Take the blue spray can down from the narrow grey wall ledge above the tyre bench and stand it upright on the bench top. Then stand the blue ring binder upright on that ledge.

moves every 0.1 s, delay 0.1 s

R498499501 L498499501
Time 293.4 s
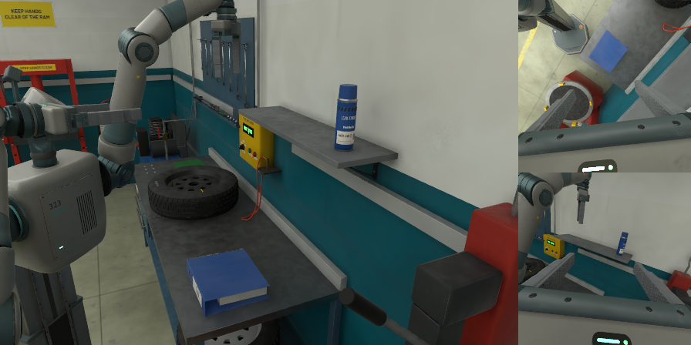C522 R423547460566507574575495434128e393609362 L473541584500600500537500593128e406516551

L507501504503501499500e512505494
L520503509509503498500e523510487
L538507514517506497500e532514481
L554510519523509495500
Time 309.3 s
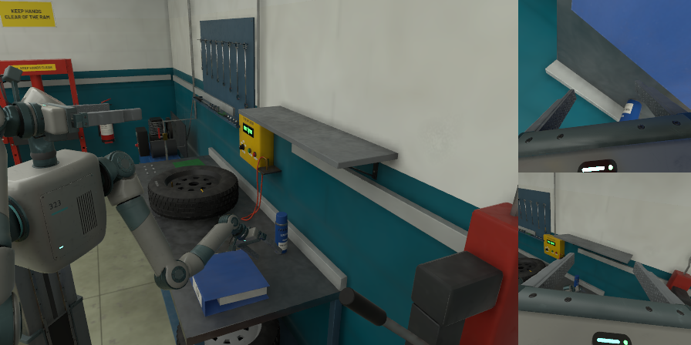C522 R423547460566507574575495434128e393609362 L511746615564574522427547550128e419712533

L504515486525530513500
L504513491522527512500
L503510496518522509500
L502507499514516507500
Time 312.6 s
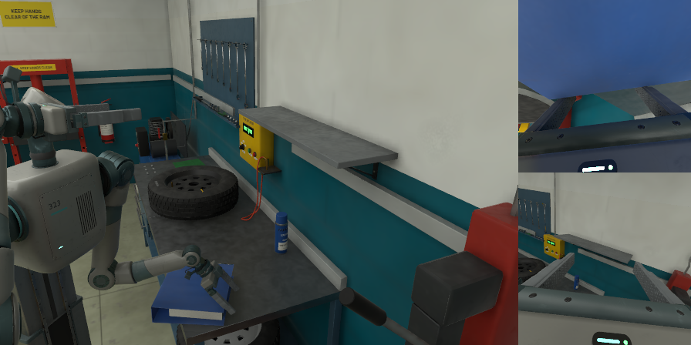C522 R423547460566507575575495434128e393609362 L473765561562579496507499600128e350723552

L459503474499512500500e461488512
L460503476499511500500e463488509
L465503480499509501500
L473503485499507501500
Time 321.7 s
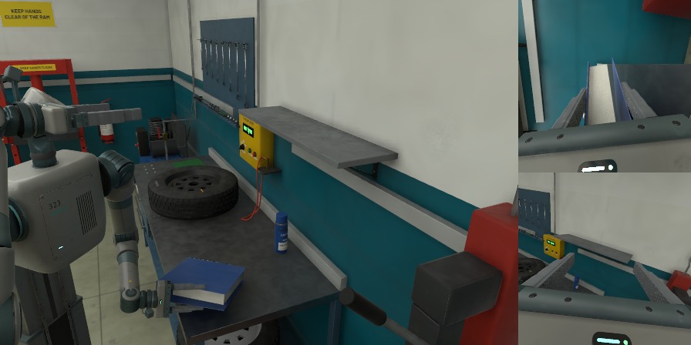C522 R423547460566507574575495434128e393609362 L448745547594518527489596473072e356713606

L551469520492501503500
L550470520492502503500e539487525
L550471522492501503500e541484526
L549472522491502503500e542480529
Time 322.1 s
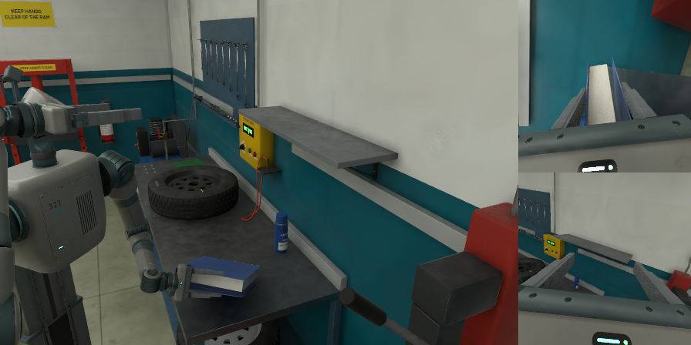C522 R423547460566507574575495434128e393609362 L466735553594525525486591460072e366710613

L549471524490502503500e540478529
L547471526489502503500
L546471528489502504500
L545470530489502504500e548456541
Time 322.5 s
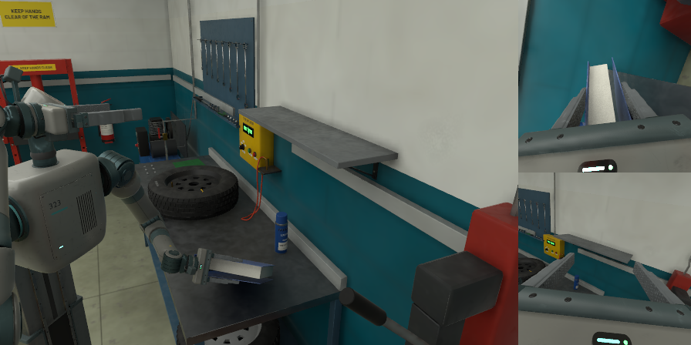C522 R424547460566507574575495434128e393609362 L483726561593532520483583447072e379703622

L543470533488502504500e546446546
L538470537486502503500e536438549
L532470541484502504500
L525470545482500504500
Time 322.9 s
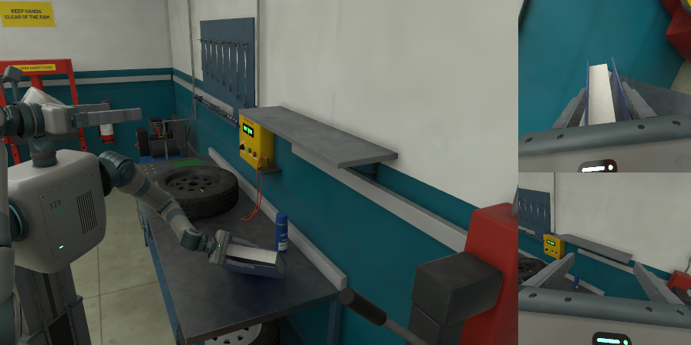C522 R424547460566507574575495434128e393609362 L498716572591540514479572434072e394688636

L521471548481496505500e505434540
L519472549481493504500
L519473551482490504500
L519474553482487503500e487475514
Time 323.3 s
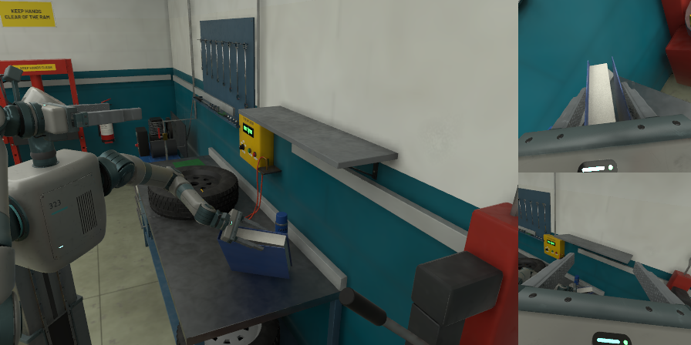C522 R423547460566507574575495434128e393609362 L506706588588547505476552418072e396663652

L517473555483485502500e481493507
L513474556484484500500e478503503
L508473556485485499500
L502478554486485499500
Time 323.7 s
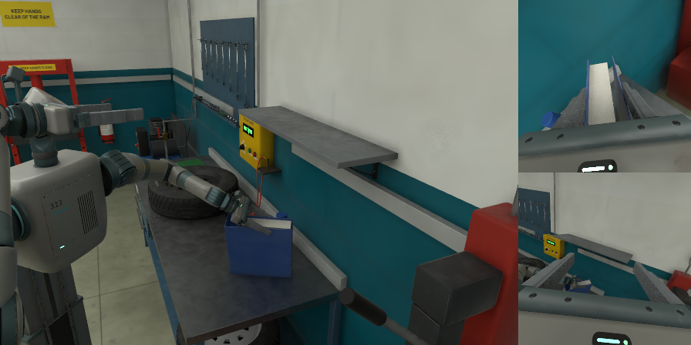C522 R424547461566507574575495434128e393609362 L513700606585553505488528405072e389657656

L498482551486486499500
L495488544488487499500
L495492537489490498500
L494496528492492499500
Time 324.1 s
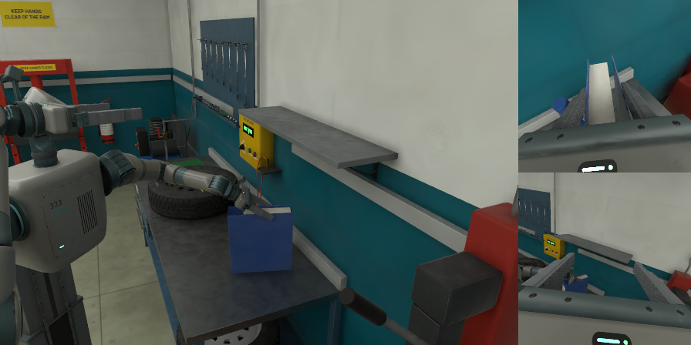C522 R423547460566507574575495434128e392609361 L514694625584553509505509401072e380658657

L494497520494494500500
L495496511
hold
hold
